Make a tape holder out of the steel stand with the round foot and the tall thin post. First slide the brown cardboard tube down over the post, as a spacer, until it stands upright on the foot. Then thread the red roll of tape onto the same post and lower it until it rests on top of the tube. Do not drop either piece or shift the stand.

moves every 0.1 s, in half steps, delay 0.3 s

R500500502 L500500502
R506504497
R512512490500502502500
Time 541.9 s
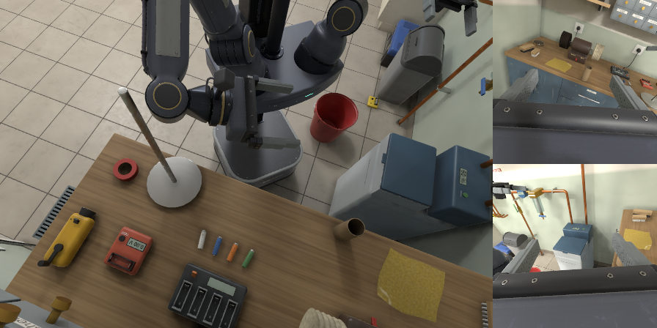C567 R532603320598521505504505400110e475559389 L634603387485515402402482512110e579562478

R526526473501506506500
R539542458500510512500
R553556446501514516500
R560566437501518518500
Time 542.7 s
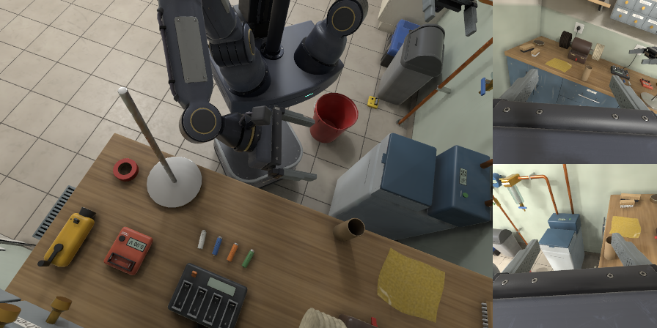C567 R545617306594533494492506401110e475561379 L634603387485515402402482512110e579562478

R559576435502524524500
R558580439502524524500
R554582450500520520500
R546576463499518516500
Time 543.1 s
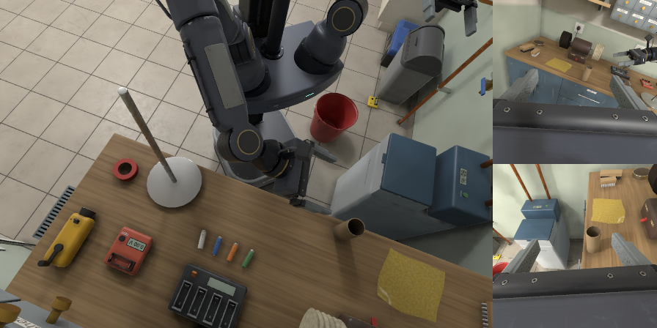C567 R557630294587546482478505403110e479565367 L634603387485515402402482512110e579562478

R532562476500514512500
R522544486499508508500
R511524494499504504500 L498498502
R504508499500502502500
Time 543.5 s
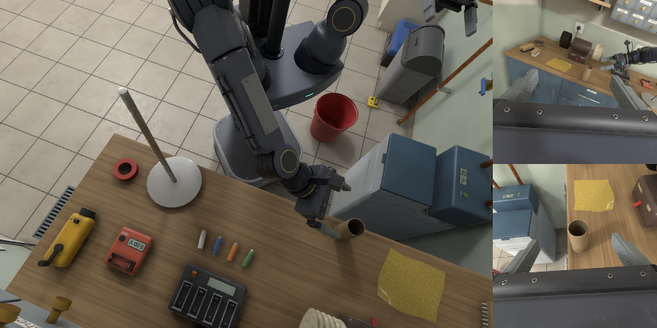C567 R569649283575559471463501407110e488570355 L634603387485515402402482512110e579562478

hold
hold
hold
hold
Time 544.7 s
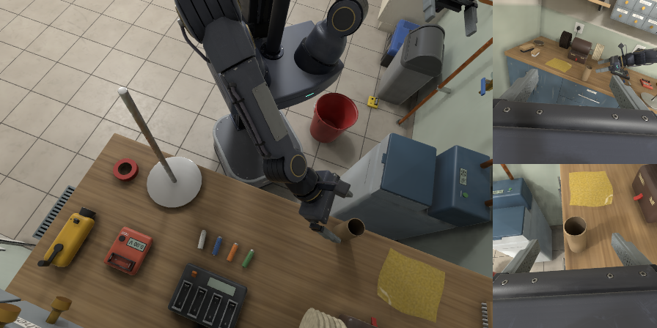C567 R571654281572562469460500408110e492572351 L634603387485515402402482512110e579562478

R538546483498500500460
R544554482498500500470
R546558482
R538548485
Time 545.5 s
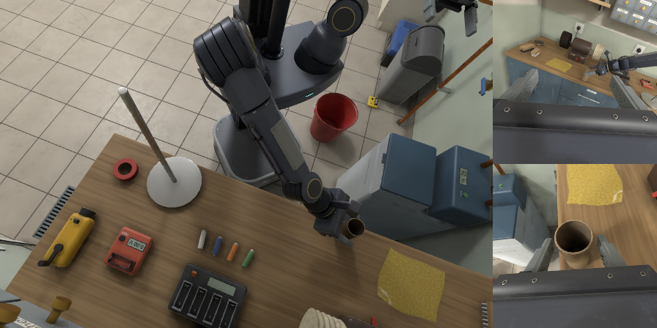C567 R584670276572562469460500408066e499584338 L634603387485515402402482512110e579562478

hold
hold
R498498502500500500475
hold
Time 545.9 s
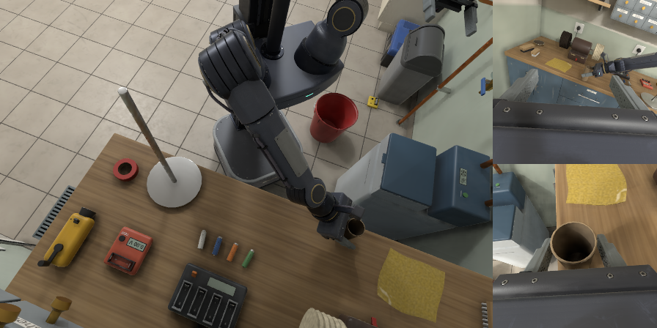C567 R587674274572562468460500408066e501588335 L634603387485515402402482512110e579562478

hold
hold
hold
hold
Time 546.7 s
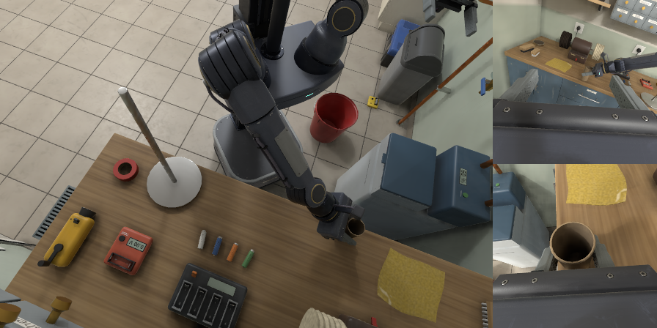C567 R587674275572562468460500408045e501588335 L634603387485515402402482512110e579562478

R495440505500502500500
R487418506500504500500
R474404513500506500500
R457402520500508500500
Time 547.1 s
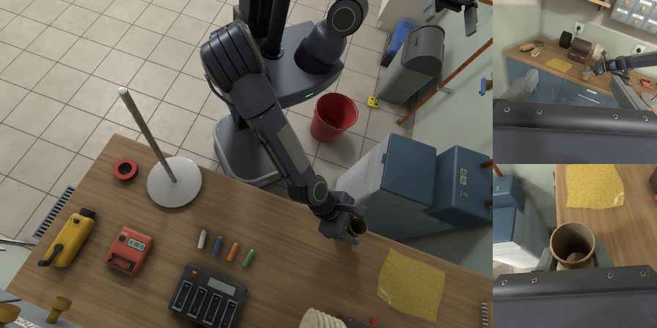C567 R587669274572562468459500409045e502585337 L634603387485515402402482512110e579562478

R440408527500510500500
R431416533500508500500
R425422534500508500500
R423426534500508500500
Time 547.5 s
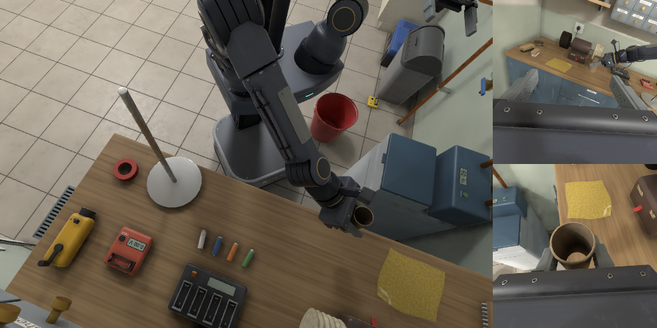C567 R580650277570561464455500411045e501573350 L634603387485515402402482512110e579562478

R423426536500508502500
R421422534500510502500
R421422534500510500500
R421422534500510500500
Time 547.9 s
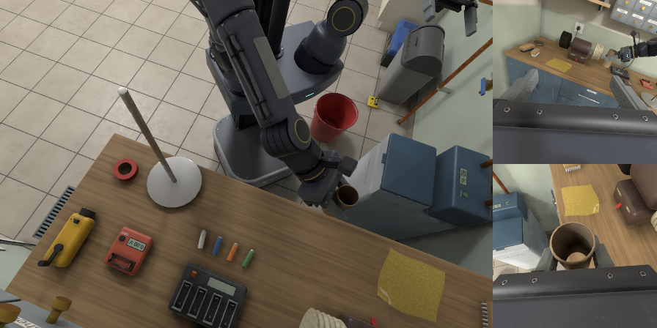C567 R564633284568561460449500414045e491563366 L634603387485515402402482512110e579562478

R421424536500510502500
R421422534500510502500
R421422534500510500500
R421420534500510500500
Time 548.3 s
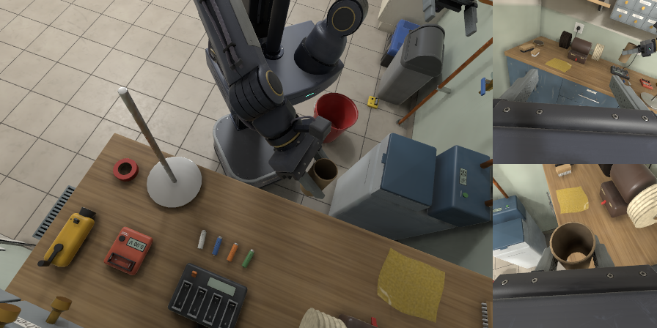C567 R548617291565561455443500418045e481558384 L634603387485515402402482512110e579562478

R425424534500510500500
R422422532500510502500
R425424534500510502500
R423422534500510500500
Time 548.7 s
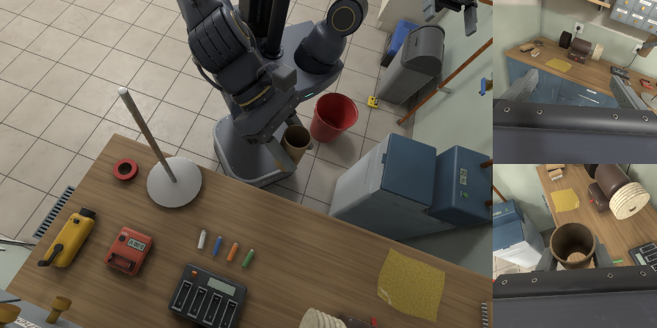C567 R533603297562561450438500422045e469560399 L634603387485515402402482512110e579562478

R423424534500510500500
R424422532500510500500
R422422532500508502500
R420424532500508502500
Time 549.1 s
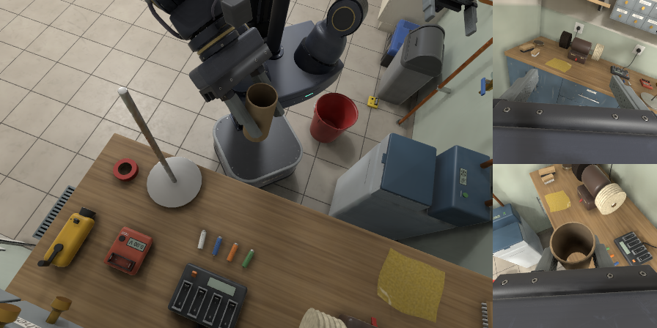C567 R517587304558561446432500427045e463563411 L634603387485515402402482512110e579562478

R417432527500510500500
R408440518500510500500
R399458506500508500500
R393476493500508500500
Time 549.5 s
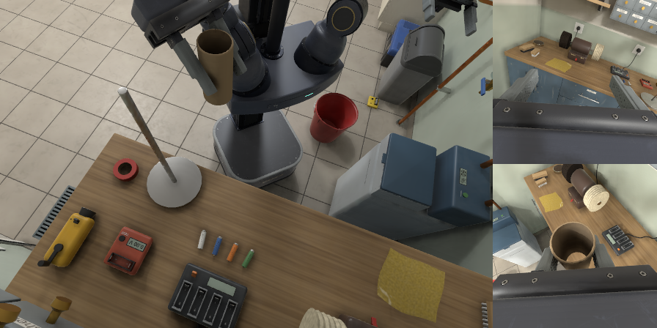C567 R498569312553561442426499432045e462565417 L634603387485515402402482512110e579562478

R399494481500508500500
R411506477500506502500
R438508481500504502500
R463506486
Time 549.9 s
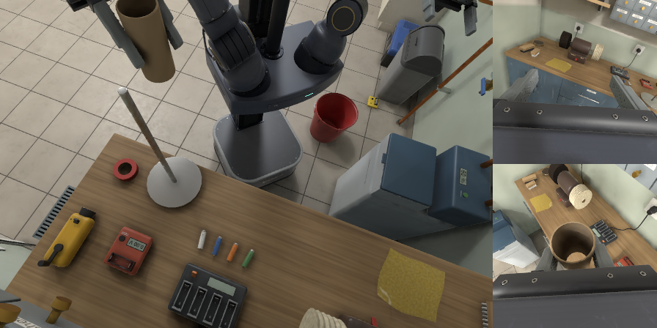C567 R476562313550561438422500437045e463564416 L634602387485515402402482512110e579562478

R482502493500502500500
hold
hold
hold
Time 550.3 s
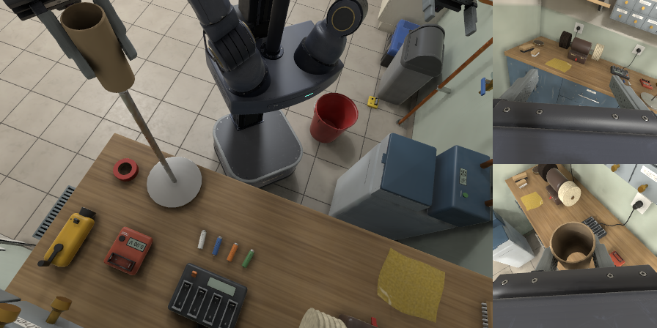C567 R465563309548562438421500439045e465562410 L633602387485515402402482512110e579562478

hold
hold
R504502499
hold
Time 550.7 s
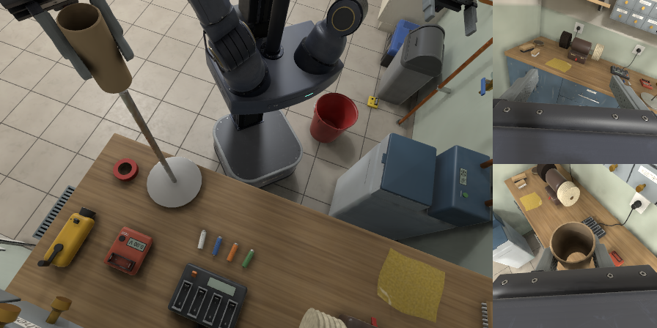C567 R464563309548562437421500439045e465562409 L634602387485515402402482512110e579562478

hold
hold
R502510502
R503522504
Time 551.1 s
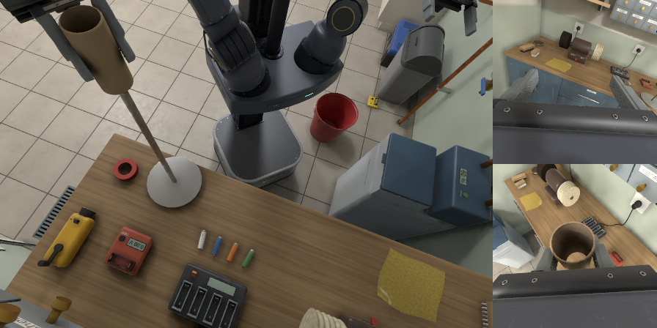C567 R464564308548562437420500439045e465562409 L634602387485515402402482512110e579562478

R501534504
R498544502
R500560500e484512525
R500574502
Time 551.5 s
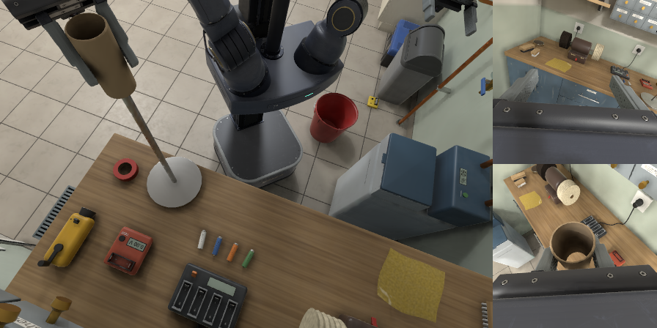C567 R464566309548562437421500439045e465562411 L634603387485515402402482512110e579562478

R502588502
R500602502
R500606500
R500608500e486510513
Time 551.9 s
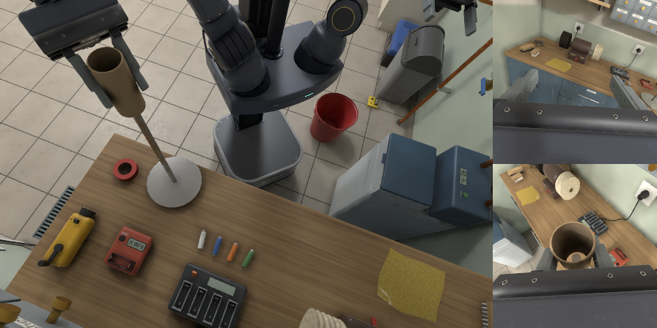C567 R464581309548561437421500439045e462565416 L634602387485515402402482512110e579562478

R500606502e483510507
R500608502e484510501
R500608502e484508493
R502608500e481510487
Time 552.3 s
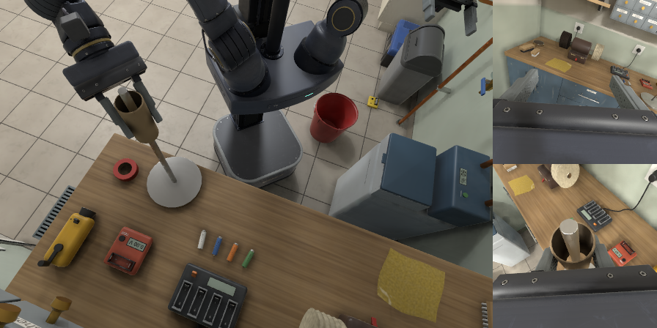C567 R464600309548561437421500439045e460567420 L634602387485515402402482512110e579562478

R500606500e476512482
R500606502e469516477
R500606502e463522476
R500608502e453534476
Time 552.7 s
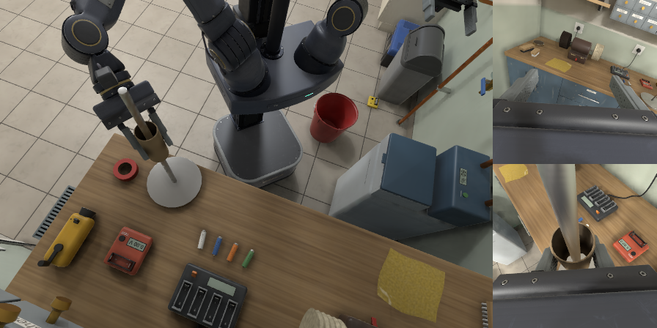C567 R464626309548561437421500439045e456569419 L634603387485515402402482512110e579562478

R500606500e445546477
R500600500e441552478
R500590502
R500574502
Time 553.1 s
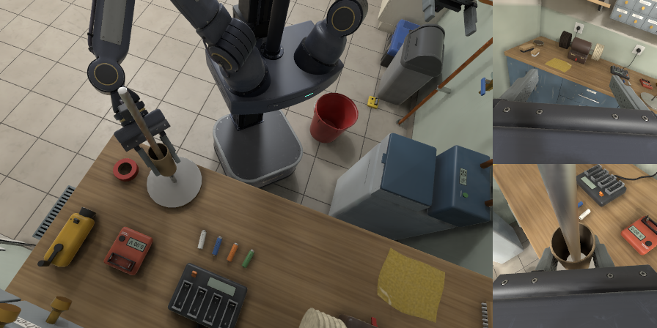C567 R464649309548561437421500439045e447574414 L634603387485515402402482512110e579562478

R500548502
R502528502
R502518502
R502512500
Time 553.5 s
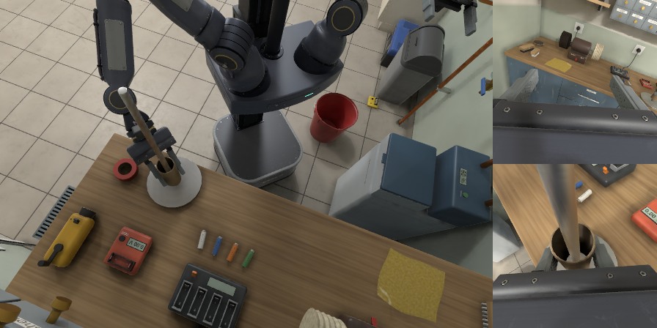C567 R464667309548561437421500439045e436585410 L633602387485515402402482512110e579562478

R500506500
hold
hold
R502500500
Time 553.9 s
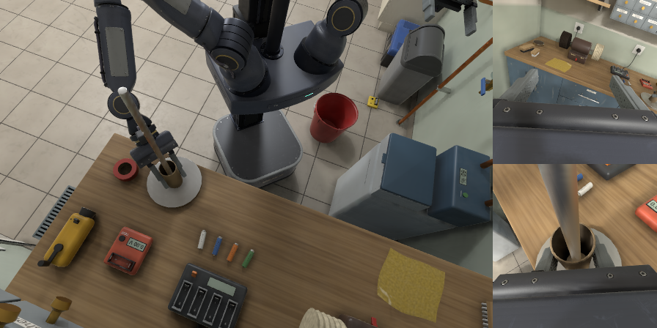C567 R464671309548561437421500439045e433588409 L633602387485515402402482512110e579562478

hold
hold
hold
R500500500500500500521
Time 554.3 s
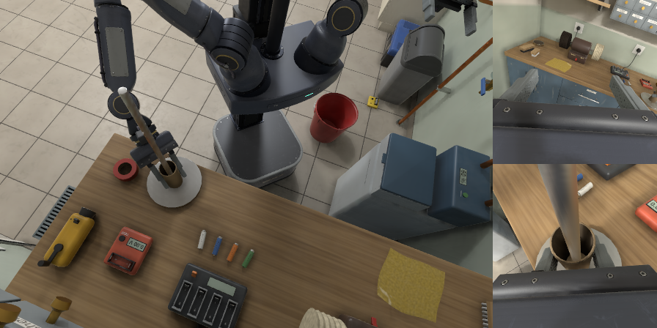C567 R464671309548562437421500439045e433589409 L633602387485515402402482512110e579562478

hold
hold
hold
hold
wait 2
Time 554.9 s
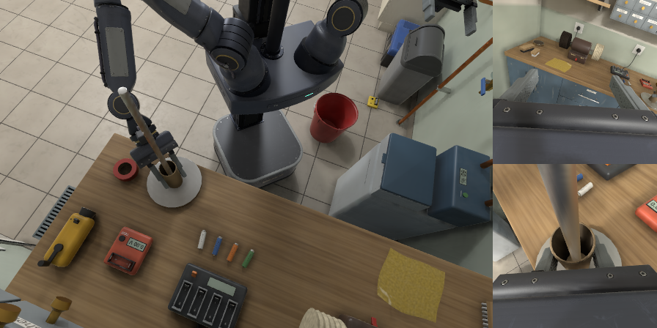C567 R464671309548562437421500439047e433589409 L634602387485515402402482512110e579562478

hold
R494492511500500500511
R486486523500500500521
R471476542
R455468557500500500532
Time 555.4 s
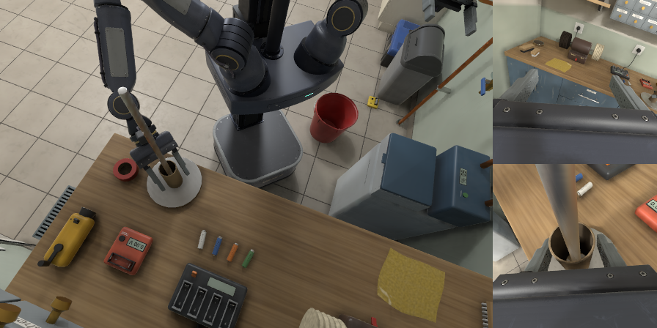C567 R464671309548562437421500439066e433589409 L633602387485515402402482512110e579562478

R436468564502506502500
R422472565502512502518
R407482557505522503500
R399492548509528503500
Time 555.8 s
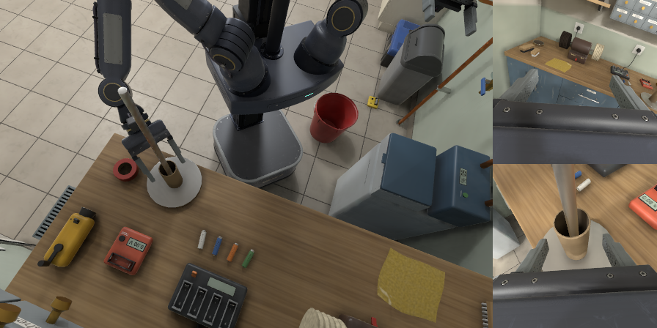C567 R458666317547562437420500440090e437585417 L633602387485515402402482512110e579562478

R398498543511532502500
R407502537509532505500
R425514524507530505500
R448526507507526505500
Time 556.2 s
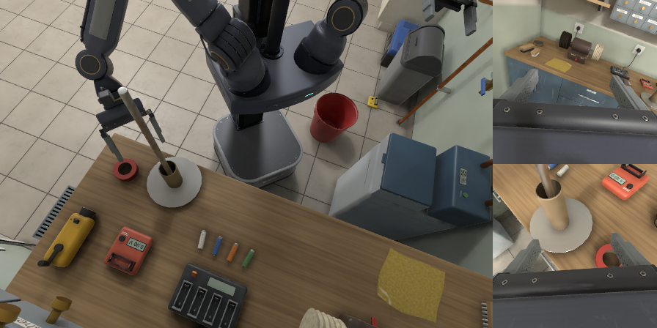C567 R442662328539564434414500449108e445580426 L633602388485515402402482512110e579562478

R476530492505518503500
R494526487504512501500
R500516490
hold
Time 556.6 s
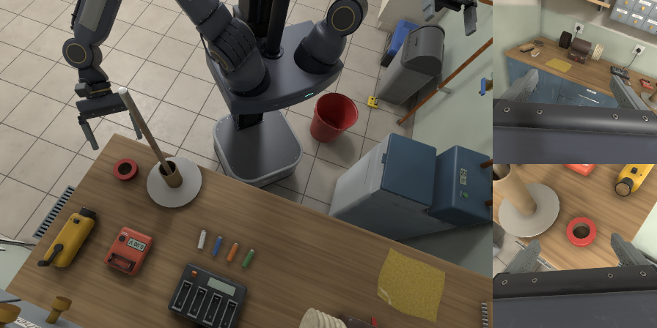C567 R423665334521570431404500471108e446578426 L633602388485515402402482512110e579562478

hold
hold
R505506493500500500493
R507516482500500500484
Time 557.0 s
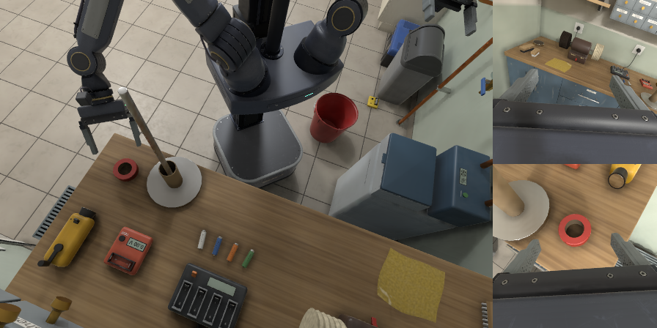C567 R421669332517571431403500477108e445579424 L633602387485515402402482512110e579562478

R511530468
R513542459500500502480
R513542459
R510534466
R508524476
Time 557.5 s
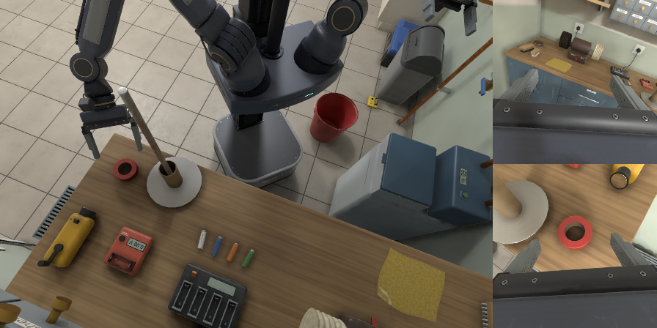C567 R423673328517571431403500476099e441581422 L633602388485515402402482512110e579562478

R507516482
R504508489
hold
hold
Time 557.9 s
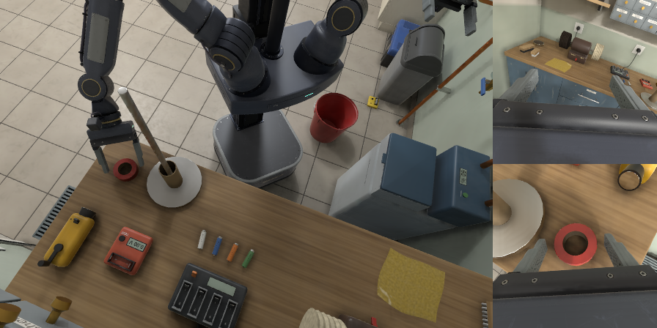C567 R424680322516571432403500476088e435587417 L633602387485515402402482512110e579562478

R502498502498500500473
hold
hold
hold
